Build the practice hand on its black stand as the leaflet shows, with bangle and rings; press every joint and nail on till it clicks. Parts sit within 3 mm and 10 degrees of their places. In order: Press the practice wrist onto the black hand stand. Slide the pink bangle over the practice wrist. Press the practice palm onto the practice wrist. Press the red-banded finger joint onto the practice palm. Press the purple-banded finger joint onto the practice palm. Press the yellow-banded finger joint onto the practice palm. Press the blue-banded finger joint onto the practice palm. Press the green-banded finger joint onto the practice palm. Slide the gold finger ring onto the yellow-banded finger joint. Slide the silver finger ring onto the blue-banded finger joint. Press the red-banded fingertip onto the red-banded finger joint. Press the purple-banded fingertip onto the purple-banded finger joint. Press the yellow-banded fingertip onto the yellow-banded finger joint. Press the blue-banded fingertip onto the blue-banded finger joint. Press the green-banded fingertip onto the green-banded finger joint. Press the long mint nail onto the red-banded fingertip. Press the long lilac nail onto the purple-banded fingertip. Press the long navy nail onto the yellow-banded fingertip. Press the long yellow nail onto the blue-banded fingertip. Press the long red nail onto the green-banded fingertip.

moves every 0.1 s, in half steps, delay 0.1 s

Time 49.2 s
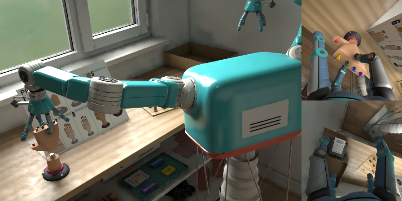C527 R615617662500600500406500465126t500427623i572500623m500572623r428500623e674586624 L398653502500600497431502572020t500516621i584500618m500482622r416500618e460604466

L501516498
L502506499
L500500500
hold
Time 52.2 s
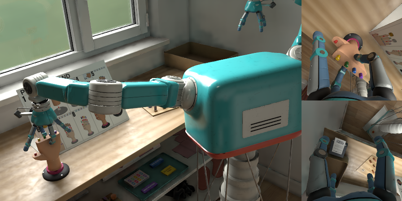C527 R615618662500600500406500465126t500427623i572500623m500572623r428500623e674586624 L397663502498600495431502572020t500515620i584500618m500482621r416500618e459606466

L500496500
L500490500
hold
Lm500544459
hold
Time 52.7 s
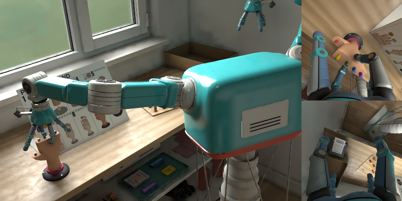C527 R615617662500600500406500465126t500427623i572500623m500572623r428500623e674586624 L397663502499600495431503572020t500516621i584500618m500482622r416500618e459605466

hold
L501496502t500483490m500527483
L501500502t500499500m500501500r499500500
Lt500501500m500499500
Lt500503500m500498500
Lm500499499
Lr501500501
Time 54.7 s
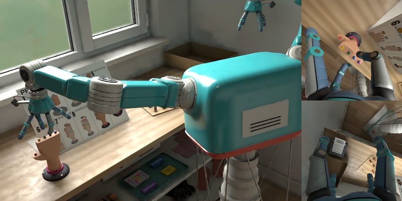C527 R615617662500600500406500465126t500427623i572500623m500572623r428500623e674586624 L397652502499600495431503572034t500524623i594500611m500476623r406500610e460604467

L505486505500504500500t500494498i500500499m500509497r500500501
L516476512500506500500t500498500i502500499m500502500r499500500
L538474533500512500500t500492497i499500501m500512495r501500501
L560480551499516498500t500502501i501500499m500498501r500500499
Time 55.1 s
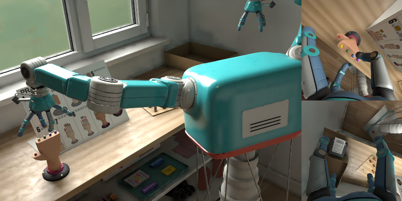C527 R615617662500600500406500465126t500427623i572500623m500572623r428500623e674586624 L399650504499600495432503574027t500521622i595500609m500480622r404500609e460604467

L575492564499520498500e510502491
L578502569500522500500t500504502m500494503r498500498e504506493
L581508571502524499500r498500498e499504498
L581512571501524498500r498500498e493502504
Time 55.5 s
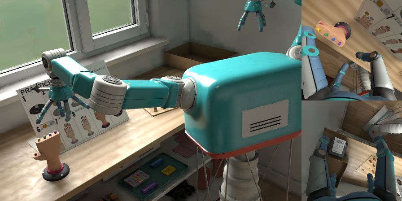C527 R615617662500600500406500465126t500427623i572500623m500572623r428500623e674586624 L414648517498600495444503583029t500522623i596500609m500479622r407500611e462604465

L581512571501526498500e485504513
L581512571501526498500r498500498e478502519
L581514571499528498500r498500498e468502528
L581514571499528498500r498500498
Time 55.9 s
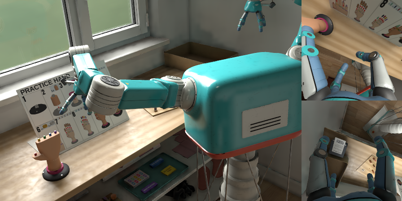C527 R615618662500600500406500465126t500427623i572500623m500572623r428500623e674586624 L432651533498600496461503592031t500523623i596500608m500478623r408500612e459604467

L578512569502528499500r498500498
L580512569502528499500
L581514571501530498500
L579514571501530498500r496500497
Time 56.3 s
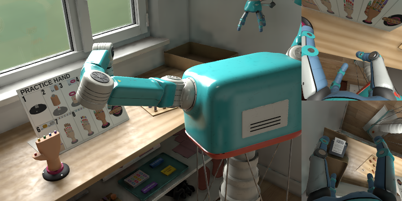C527 R615617662500600500406500465126t500427623i572500623m500572623r428500623e674586624 L450654548497600496482503598031t500523623i596500608m500478623r410500614e450604478

L581512571501530498500
L581512571501530498500
L581512571501530498500r497500497
L581514571502530499500r497500497e470512635
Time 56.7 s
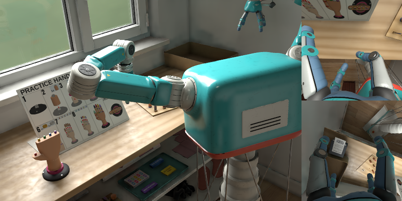C527 R615617662500600500406500465126t500427623i572500623m500572623r428500623e674586624 L467658564498600497505503600031t500523623i596500608m500478623r407500612e438605500

L581514571502530499500r497500497e486510639
L582512570500530500500r498500498
L580512569499530498500
L580512569501530498500
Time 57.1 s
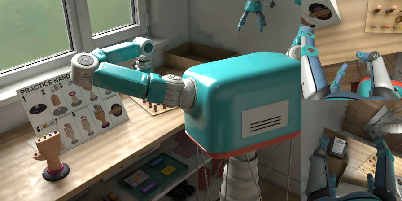C527 R615618662500600500406500465126t500427623i572500623m500572623r428500623e674586624 L485661580498600497528503596031t500523623i596500608m500478623r407500612e434608531

L582514570502530499500r498500498
L581514571502530499500r498500498e548514615
L580512569501528498500r498500498e554510601
L580512569501528498500
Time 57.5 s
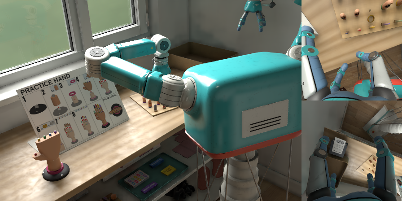C527 R615618662500600500406500465126t500427623i572500623m500572623r428500623e674586624 L503665595498600498549503587031t500523623i596500608m500478623r409500613e442612559

L580512569502528499500
L580512569502526499500r496500497
L580512569502524499500
L580514569502524499500
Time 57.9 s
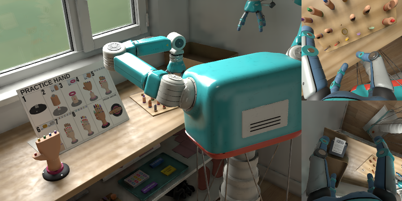C527 R615618662500600500406500465126t500427623i572500623m500572623r428500623e674586624 L521668611499600499566502575031t500523623i596500608m500478623r410500614e457615579

L577518565502524499500r497500497
L574522562501522498500r497500497
L565524554501518498500r497500497
L553526545502514499500r498500498
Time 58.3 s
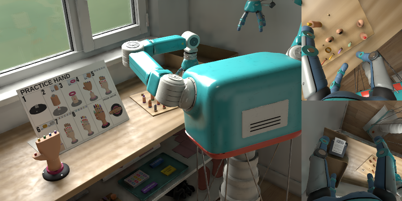C527 R615618662500600500406500465126t500427623i572500623m500572623r428500623e674586624 L538673626499600499579501562031t500523623i596500608m500478623r407500612e475619592

L536530531502512499500
L522532519502510499500
L510526507r496500496
L504518501
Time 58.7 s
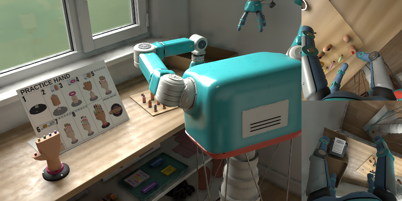C527 R615618662500600500406500465126t500427623i572500623m500572623r428500623e674586624 L546680634499600499584501554031t500523623i596500608m500478623r408500613e485624596

L499508498
hold
hold
hold
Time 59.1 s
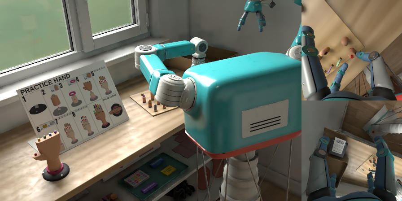C527 R615617662500600500406500465126t500427623i572500623m500572623r428500623e674586624 L547683634499600500585501553031t500523623i596500608m500478623r408500612e485625597

L501508498500496500500
L501520498500492500500
L502528499500492500500
L502528499
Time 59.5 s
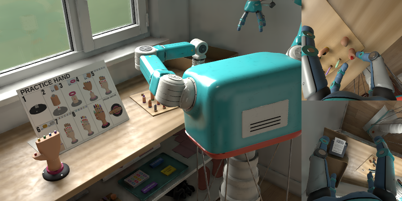C527 R615618662500600500406500465126t500427623i572500623m500572623r428500623e674586624 L547685634499600500583501556031t500523623i596500608m500478623r408500612e485627597

L501524498500498500500
L499520498
L499514498
L500508500
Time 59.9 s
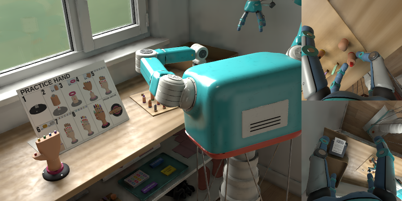C527 R615618662500600500406500465126t500427623i572500623m500572623r428500623e674586624 L547691634500600499582501558031t500523623i596500608m500478623r408500612e486630597

hold
hold
hold
Lt500495500m500505500
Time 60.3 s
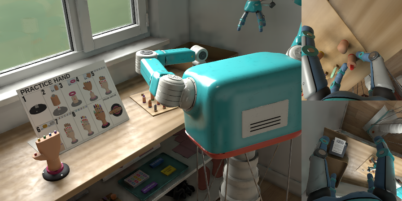C527 R615618662500600500406500465126t500427623i572500623m500572623r428500623e674586624 L547693634500600499582501558031t500523623i596500608m500478623r408500612e486631597

hold
Lt500495500m500505500
Lt500495500m500505500
Lt500491496i500500501m500513494r497500497
